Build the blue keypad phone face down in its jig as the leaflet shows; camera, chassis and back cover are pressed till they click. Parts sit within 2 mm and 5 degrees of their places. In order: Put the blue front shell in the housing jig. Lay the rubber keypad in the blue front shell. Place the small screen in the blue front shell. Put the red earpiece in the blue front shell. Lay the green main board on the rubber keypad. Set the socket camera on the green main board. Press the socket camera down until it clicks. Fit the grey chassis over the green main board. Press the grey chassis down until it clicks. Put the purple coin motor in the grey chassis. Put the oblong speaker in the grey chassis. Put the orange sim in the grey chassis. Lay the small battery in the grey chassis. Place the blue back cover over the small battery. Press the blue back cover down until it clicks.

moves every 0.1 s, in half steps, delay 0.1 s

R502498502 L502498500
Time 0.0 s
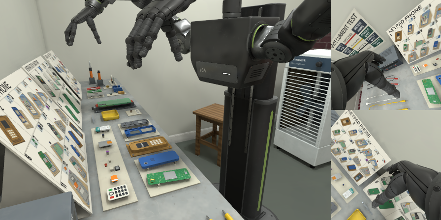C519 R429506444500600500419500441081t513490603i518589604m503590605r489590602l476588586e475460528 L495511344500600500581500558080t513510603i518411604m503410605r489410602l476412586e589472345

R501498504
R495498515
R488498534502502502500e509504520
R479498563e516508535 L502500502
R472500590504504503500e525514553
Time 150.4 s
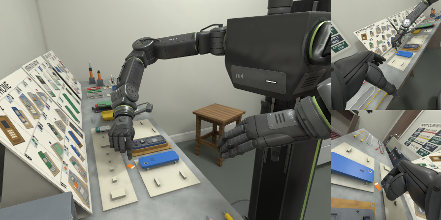C519 R471582377507594468499468405000t518537568i515540604m505537562r491534556l481532550e478518481 L537554335487591540597521485080t513510603i518411604m503410605r489410602l476412586e638510303

R500510480
R500508488
R501510494
R500514500
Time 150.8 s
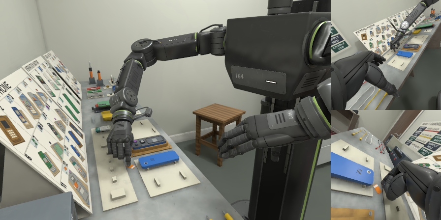C519 R470584374507594468499468405000t518537568i515540604m505537562r491534556l481532550e478520476 L537554335487591540597521485080t513510603i518411604m503410605r489410602l476412586e638510303

R500514502
R502512502
hold
R502504502
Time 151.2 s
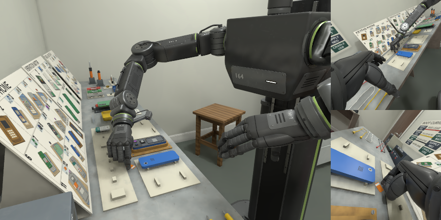C519 R470587374507594468499468405000t518537568i515540604m505537562r491534556l481532550e478522476 L537554335487591540597521485080t513510603i518411604m503410605r489410602l476412586e638510303

R499502504
R498500510i500499500
R496500513
R495500515
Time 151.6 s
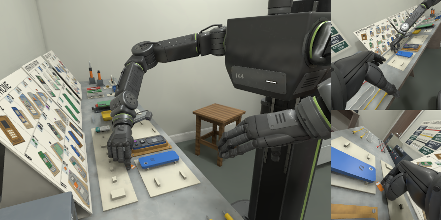C519 R470587374507594468499468405000t518537568i515540605m505537562r491534556l481532550e478522476 L537554335487591540597521485080t513510603i518411604m503410605r489410602l476412586e638510303

R495500517i499500500
R495500517
R495500519
R495500519
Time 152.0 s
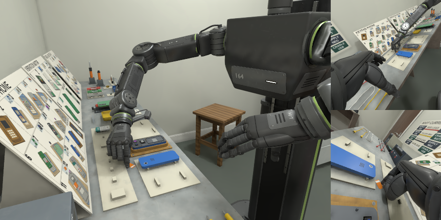C519 R469587377507594468499468405000t518537568i514541605m505537562r491534556l481532550e479523479 L537554335487591540597521485080t513510603i518411604m503410605r489410602l476412586e638510303

R495500519
R495500519i500498499
R497500518
R497500516
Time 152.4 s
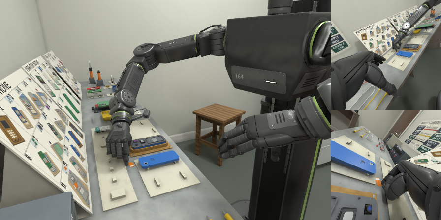C519 R468587379507594468499468405000t518537568i514541605m505537562r491534556l481532550e479524481 L537554335487591540597521485080t513510603i518411604m503410605r489410602l476412586e638510303

R498500512i499500500
R498500510
hold
Ri500497499
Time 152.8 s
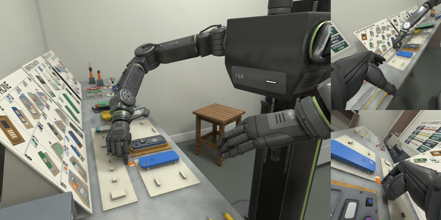C519 R467587381507594468499468405000t518537568i514542605m505537562r491534556l481532550e480525483 L537554335487591540597521485080t513510603i518411604m503410605r489410602l476412586e638510303

R500496502
R500492502
R502482502i500496499
R502470502i500499500
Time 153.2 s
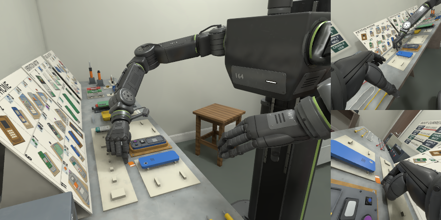C519 R467586381507594468499468405000t518537568i515540604m505537562r491534556l481532550e480524484 L537554335487591540597521485080t513510603i518411604m503410605r489410602l476412586e638510303

R504460503i500501500
R507454505e497464508
R507458505e497466506
R505468505
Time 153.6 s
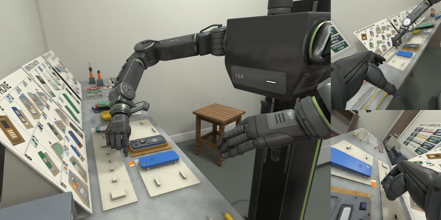C519 R468581382507594468499468405000t518537568i515540604m505537562r491534556l481532550e480521485 L537554335487591540597521485080t513510603i518411604m503410605r489410602l476412586e638510303

hold
hold
R502496502
hold
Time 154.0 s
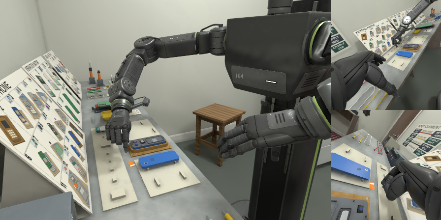C519 R468578382507594468499468405000t518537568i515540604m505537562r491534556l481532550e479517485 L537554335487591540597521485080t513510603i518411604m503410605r489410602l476412586e638510303

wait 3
Rt500500502i500503501
Rt499498515i498515504
Rt498484532i498528504
Rt496464534i498536500l501500500
Rt496456521i500533497
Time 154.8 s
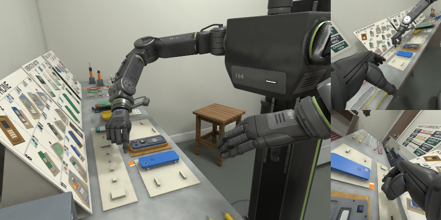C519 R468578382507594468499468405000t517535583i513554608m505537562r491534556l481532550e479517486 L537554335487591540597521485080t513510603i518411604m503410605r489410602l476412586e638510303

Rt498470506i500521496
Rt499484498i500514496
Rt500493498i500507498
hold
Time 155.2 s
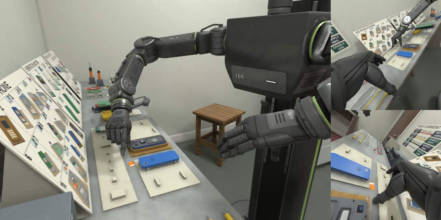C519 R468578382507594468499468405053t513494604i513583606m505537562r491534556l482532550e479517486 L537554335487591540597521485080t513510603i518411604m503410605r489410602l476412586e638510303

hold
R504514499504492501500t500506501i500497501
R505528497508484499500t500510499i500491499
R505532493516472499500t500514494i500488495
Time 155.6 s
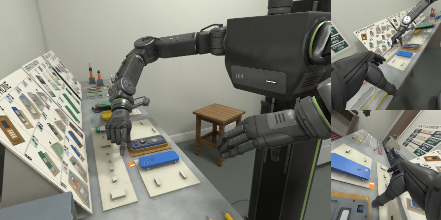C519 R468578382507595468500468405059t513491603i513588604m505537562r491534556l482532550e479518485 L537554335487591540597521485080t513510603i518411604m503410605r489410602l476412586e638510303

R506524491521462498500t500514487i500488489
R508514487527454499500t500511488i500490488
R509508485529450499500t500510492i501490492
R511508486528450501500t500507498i501494498e489496415
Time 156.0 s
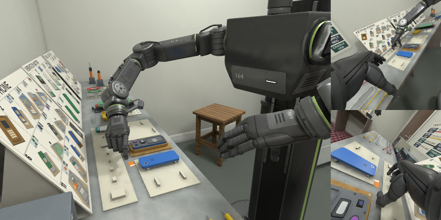C519 R469583381513597480517478404033t513509593i513571595m505537562r491534556l482532550e478522479 L537554335487591540597521485080t513510603i518411604m503410605r489410602l476412586e638510303

R508506487526454501500t500505499i501495498m500500499r500500499l500501499
R508504491522462500500t500501499i500498499m500499500
R505502493518470499500t500501499i500496498m500499500
R505500497512480500500t500509498i501489497m500500499r500500498l501500499
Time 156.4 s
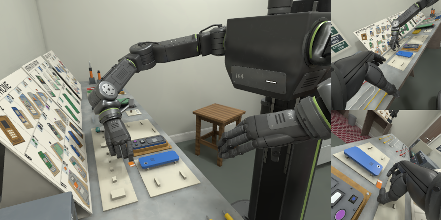C519 R470584379516599498541492409022t513515591i514564591m505537562r491534555l482533550e477522466 L537554335487591540597521485080t513510603i518411604m503410605r489410602l476412586e638510303

R504500499508486499500t500502500i500499500m500501500r500500501l501500501
Rt501506499i501494499m500500499r500501500l501500500
Rt500497501i499505502m500500501r500500501l500500501
hold
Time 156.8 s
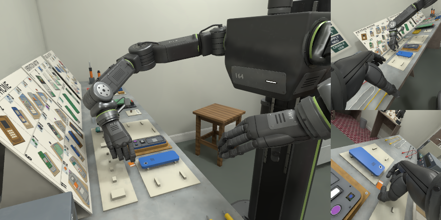C519 R471584379516599505550497413015t514520590i514558590m505537562r492534555l482533550e477521461 L537554335487591540597521485080t513510603i518411604m503410605r489410602l476412586e638510303

Rt500496501
hold
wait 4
R502508502
R504518503500500502500
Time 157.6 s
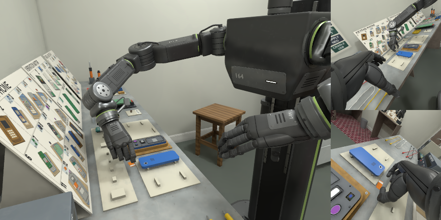C519 R471584379516599506550497414020t514517591i514562592m505537562r492534555l482533550e477521461 L537554335487591540597521485080t513510603i518411604m503410605r489410602l476412586e638510303

R506526503
R506528503
R504522503
R504514503
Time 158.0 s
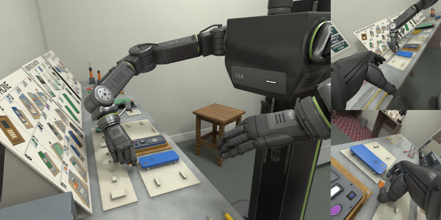C519 R471588379516599506550497414020t514517591i514562592m505537562r492534555l482533550e477523460 L537554335487591540597521485080t513510603i518411604m503410605r489410602l476412586e638510303

R504508503
R502506502
R502504502
R502504502
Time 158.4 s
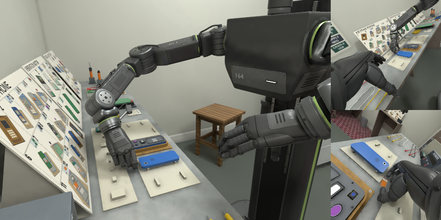C519 R472590379515599506550497414019t514517590i514562592m505536562r492534555l482533550e477524460 L537554335487591540597521485080t513510603i518411604m503410605r489410602l476412586e638510303

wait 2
Rt501505501i501495500
hold
Ri501495500
Ri500495500
Ri500495500
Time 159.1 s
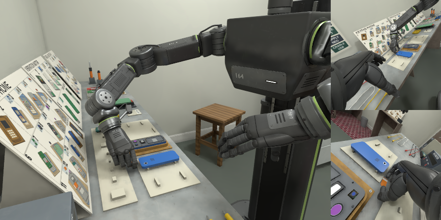C519 R471590379515599506550497414014t514520590i515557592m505536562r492534555l482533550e478524460 L537554335487591540597521485080t513510603i518411604m503410605r489410602l476412586e638510303

Rt500502500i500495500
Rt500501500i500499500
Ri501498499m500500499r500500499l500500499
Rm500500498r500500498l500500498
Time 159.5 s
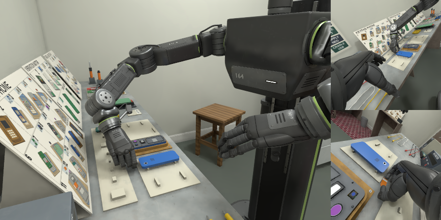C519 R471590379515599506550497414012t515521590i515554592m505536562r492534555l482533550e478524460 L537554335487591540597521485080t513510603i518411604m503410605r489410602l476412586e638510303

Rm500500497
Rr500500498l501500498
hold
hold
R502498502
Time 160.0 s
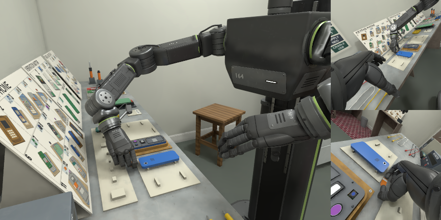C519 R471590379515599506550497413012t515521590i515554592m505537559r492534553l482533547e478524460 L537554335487591540597521485080t513510603i518411604m503410605r489410602l476412586e638510303

R502492502
R502482502
R503470505
R510460514500502500500t500502499i500496499m500500499r500501499e495472519
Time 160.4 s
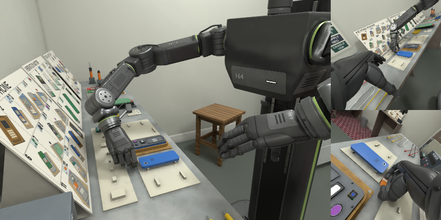C519 R471589379515599506550497414012t515521591i515554592m505536559r492534553l482533547e477524461 L537554335487591540597521485080t513510603i518411604m503410605r489410602l476412586e638510303

R519454530500504500500e495462542
R530450550500508500500
R539454566500512500500
R547464579500514498500
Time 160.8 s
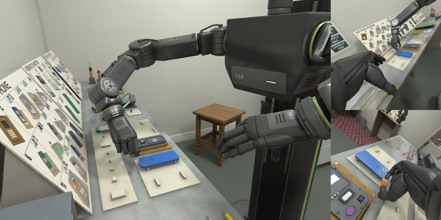C519 R474582384515599505548498412011t515521591i515554593m505537558r492534552l482533547e477519466 L537554335487591540597521485080t513510603i518411604m503410605r489410602l476412586e638510303

R551478588500514498500
R550496586500514498500
R547514579500512498500
R539522566500510498500e520496569
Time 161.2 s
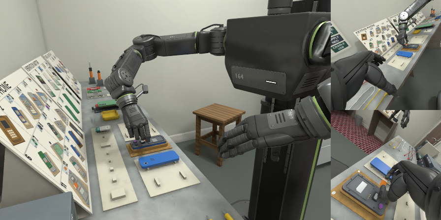C519 R482578396515599504541497409011t515521591i515554593m505536558r492534552l482533547e478515482 L537554335487591540597521485080t513510603i518411604m503410605r489410602l476412586e638510303

R531522552500508498500
R522516536500506500500
R516510523
R508506514
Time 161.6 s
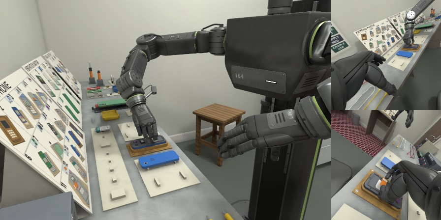C519 R487582404516599503536497407011t515521591i515554593m505536558r492534552l482533547e481514492 L537554335487591540597521485080t513510603i518411604m503410605r489410602l476412586e638510303

R505502507
hold
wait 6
R500502500500496498500
R500502500500492498500
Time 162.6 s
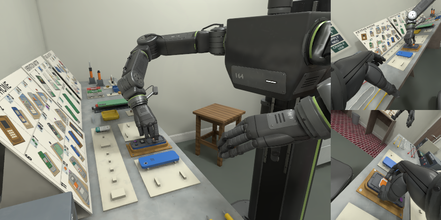C519 R487582406516599503536497407011t515521591i515554593m505536558r492534552l482533547e482515493 L537554335487591540597521485080t513510603i518411604m503410605r489410602l476412586e638510303

R500504500500492498500
R502504500
R502504502
R502504502
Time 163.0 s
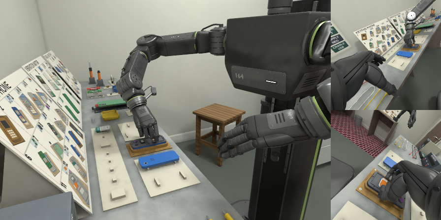C519 R487583405517599504539497408011t515521591i515554593m505536558r492534552l482533547e482515492 L537554335487591540597521485080t513510603i518411604m503410605r489410602l476412586e638510303

hold
hold
hold
hold
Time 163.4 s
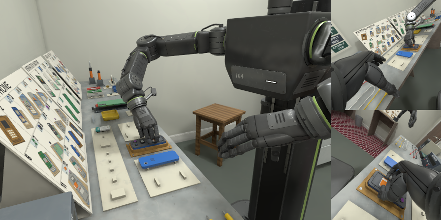C519 R487584405517599504540497408011t515521591i515554593m505536558r492534552l482533547e482516492 L537554335487591540597521485080t513510603i518411604m503410605r489410602l476412586e638510303

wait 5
Rt499501500i500498499
Rt500501500i500499500
Rt500499500i500501500
Rt500498500i500502500
Rt500496500i500503500
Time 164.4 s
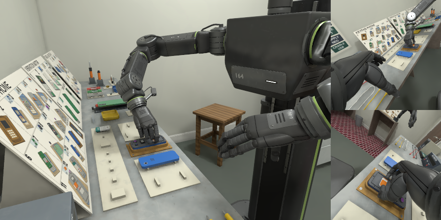C519 R487584405517599504540497408012t515521591i514555593m505536558r492534552l482533547e482516492 L537554335487591540597521485080t513510603i518411604m503410605r489410602l476412586e638510303

Rt500496500i500504500
Rt499493501i499507499m500500502r500500501l500500501
Rt498494500i499505499m500500503r500500502
Rm500500503r500499502
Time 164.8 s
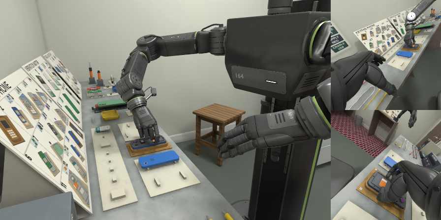C519 R487584405517599504540497408020t515516591i514561592m505536559r492534552l482533548e482516492 L537554335487591540597521485080t513510603i518411604m503410605r489410602l476412586e638510303

Rt498497499m500500502r500500502l500500501
R502496502t499501500l500500501
R502492502t500504500m500500501r500500501l500500501
R502484500t501504500r500500501l500500501
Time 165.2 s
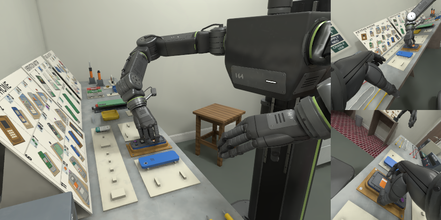C519 R487583406517599504540497408023t513514591i514562592m505536562r492534555l482533549e482516492 L537554335487591540597521485080t513510603i518411604m503410605r489410602l476412586e638510303

R502476500
R502472500
R502474500
R502482502
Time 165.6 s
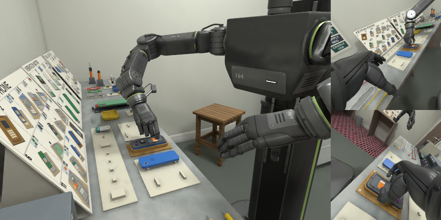C519 R487580405516599504540497408020t514517590i514562592m505536562r492534555l482533550e482515493 L537554335487591540597521485080t513510603i518411604m503410605r489410602l476412586e638510303

hold
R500494502
hold
hold
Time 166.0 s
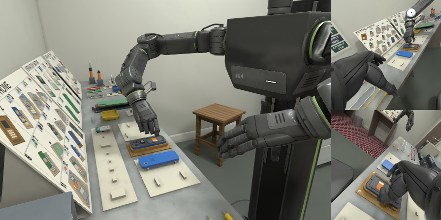C519 R487578406517599504540497408020t514517590i514562592m505536562r492534555l482533550e482514493 L537554335487591540597521485080t513510603i518411604m503410605r489410602l476412586e638510303

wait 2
Rt508506502i500506502m500500505r500500501
Rt529519501i501523507m499509526r500498512l500499505
Rt540536493i504544500m498545543r497519539l497506525
Rt534548480i506545491m498582525r494562541l489535537
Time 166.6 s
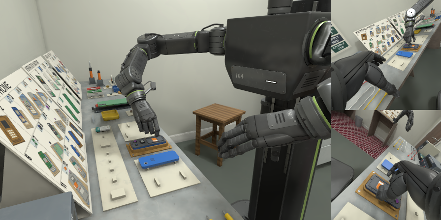C519 R487578405517599504540497408018t524522593i513570596m505536571r492533558l482533551e482514493 L537554335487591540597521485080t513510603i518411604m503410605r489410602l476412586e638510303

Rt511552471i507534484m500583496r494588512l483563521
Rt494539475i506516488l486562498
Rt493519485i503503497m501511492r500525488l494533489
Rt495503499i499491508m500495504r500502497l499511491
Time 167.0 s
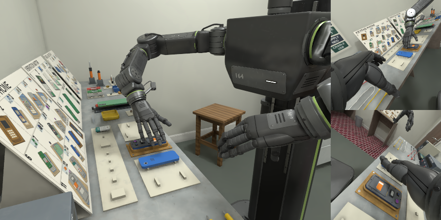C519 R487578405517599504540497408029t557580566i521619584m504624591r485613590l466588583e482514493 L537554335487591540597521485080t513510603i518411604m503410605r489410602l476412586e638510303

Rt495489508i493471519m499464516r501479511l500497502
Rt489477512i492446520m500427501r503440507l506468511
Rt479467508i495440511m501423471r505423478l514440496
Rt472464498i499454501m502450458r505442461l514443474
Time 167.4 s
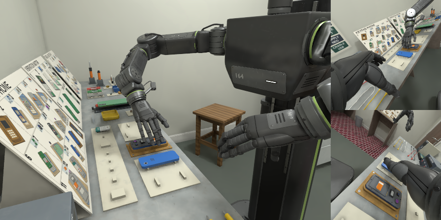C519 R487578405517599504540497408000t547575571i515588604m503587605r487592599l467590582e482514493 L537554335487591540597521485080t513510603i518411604m503410605r489410602l476412586e638510303

Rt479474495i501476497r503476463l505466466
Rt487484495r501496484l504491476
Rt495496496i501495499m500499496r500499494
Rt498498498i500497499r500500496l501500496
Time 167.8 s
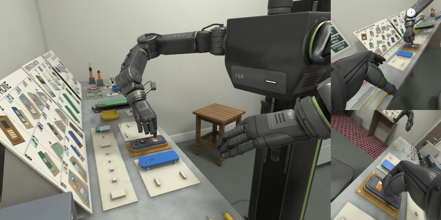C519 R487578406517599504540497408000t521540569i514544606m505537564r492534559l480532554e482514493 L537554335487591540597521485080t513510603i518411604m503410605r489410602l476412586e638510303

R502500502496500501500t499499499i500498499
R501500504490502500500
R501500506480506498500t499499500
R501500508474508497500i500498500
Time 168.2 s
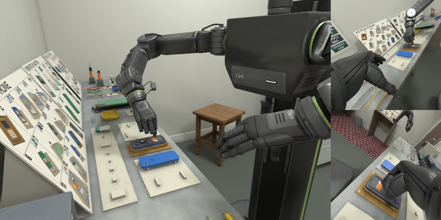C519 R487578405516599502540496408000t518538567i514540604m505537562r492534556l481532550e482514494 L537554335487591540597521485080t513510603i518411604m503410605r489410602l476412586e638510303

R501500508468508496500
R501500508464510498500
R499500508466510498500i500501500
R499502508470510499500
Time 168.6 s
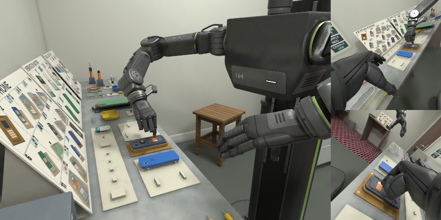C519 R487578406518597486536481409000t518537567i515539604m505537562r492534555l481532550e486517500 L537554335487591540597521485080t513510603i518411604m503410605r489410602l476412586e638510303

R499508506480506498500
R500514502
R502516500
R502512500498500500500
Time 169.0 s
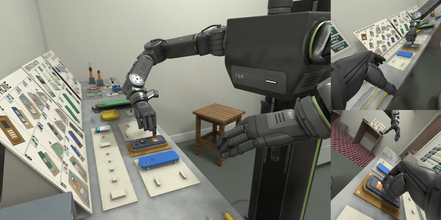C519 R487579406518595473532468411000t518537567i515540604m505537562r492534555l481532550e489521505 L537554335487591540597521485080t513510603i518411604m503410605r489410602l476412586e638510303

R502510500
R502506502
R504504503
R505500505i499504501
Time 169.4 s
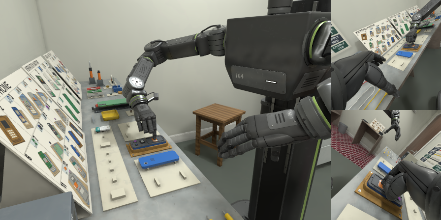C519 R487581406518594472532468411000t518537567i515540604m505537562r492534555l481532550e489522505 L537554335487591540597521485080t513510603i518411604m503410605r489410602l476412586e638510303

Ri500499500
Ri500499500
R502496502i500498500
R502490500i500501500
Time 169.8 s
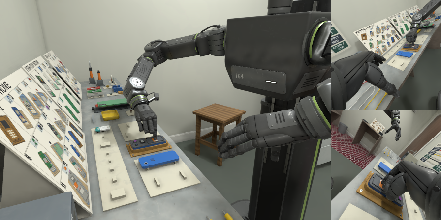C519 R487581407518594472532468411000t518537567i514541605m505537562r492534555l481532550e489522505 L537554335487591540597521485080t513510603i518411604m503410605r489410602l476412586e638510303

R502482500i500499500
R502474500i500499500e499484504
R502470502e499482504
R502470502
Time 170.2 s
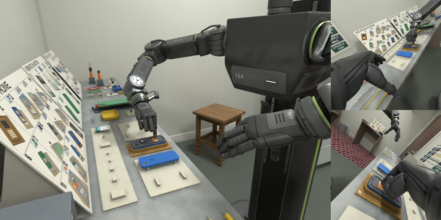C519 R487579407518594472532468411000t518537567i515540604m505537562r492534555l481532550e489521505 L537554335487591540597521485080t513510603i518411604m503410605r489410602l476412586e638510303

R502478500
hold
hold
hold
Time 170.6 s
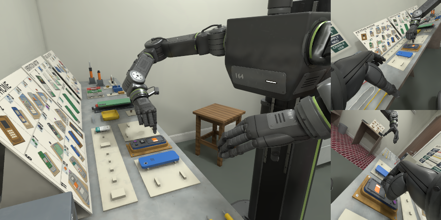C519 R487576407518594472532468411000t518537567i515540604m505537562r492534555l481532550e489519506 L537554335487591540597521485080t513510603i518411604m503410605r489410602l476412586e638510303

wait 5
Rt500500502i500503501m500500501
Rt499499513i499515503m500501510
Rt497485532i501531504m499511529
Rt496461535i503540501m499537540l501501500
Rt496457522i504536497m500549531
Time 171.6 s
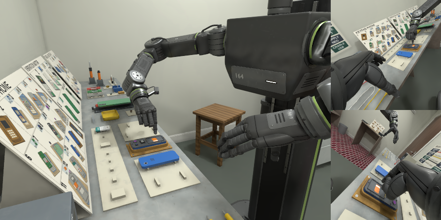C519 R487576407518594472532468411000t517536582i514552608m505537574r492534555l481532550e489519506 L537554335487591540597521485080t513510603i518411604m503410605r489410602l476412586e638510303

Rt498466505i505523496m501541514
Rt499483497m501523502
hold
hold
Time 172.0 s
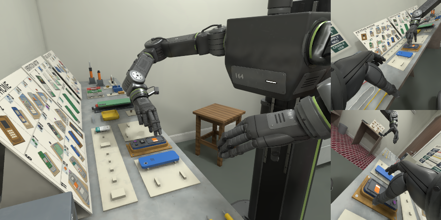C519 R487576407518594472532468411081t513492604i519588605m505587606r492534555l482533550e489519506 L537554335487591540597521485080t513510603i518411604m503410605r489410602l476412586e638510303

hold
R484488511502500502500t500509501i500494501m500496499
R466478520504500503500t500515501i500488501m500490499
R441478534509500506500t500516501i500486501m500489500
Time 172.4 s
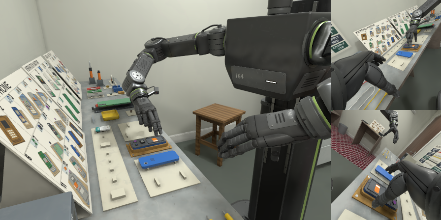C519 R487575407518594472532468411081t513491603i520588605m505589605r492534555l482533550e489519506 L537554335487591540597521485080t513510603i518411604m503410605r489410602l476412586e638510303

R423484545511500508500t500513500i500488500m500487500
R405492554514500511500t500507500i500489500m501487500
R396496561516500511500t500506500i500496500m501489500
R389498564518500511500t500503500i500496500m500495500e492484490
